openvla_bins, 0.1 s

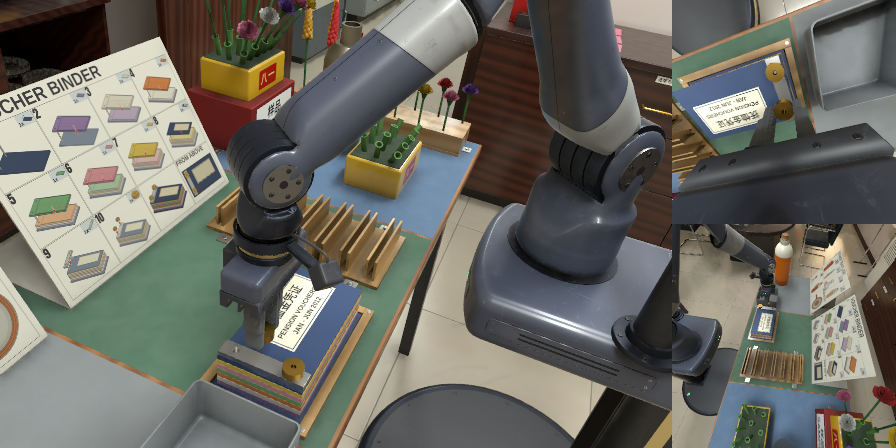R -87 123 671, -11 81 58, -39 50 -77, 27. Base. Camera 621, 11 -81 -58

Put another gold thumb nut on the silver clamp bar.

121 129 132 128 128 129 2 128 128 128
